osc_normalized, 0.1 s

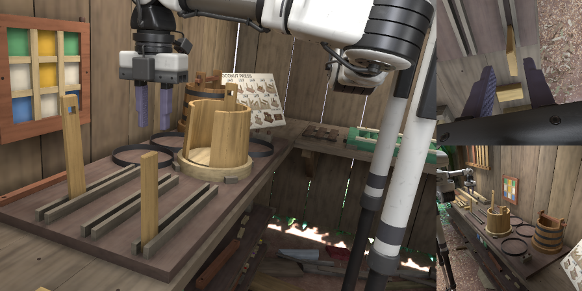R 573 325 275, -5 0 -100, -100 1 5, 33. Base. Camera 277 889 430, 28 -92 -29, -94 -32 10

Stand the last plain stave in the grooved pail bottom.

[-0.002, 0.018, -0.057, 0.000, 0.004, -0.018, 0.40, 0.000, 0.000, 0.000]
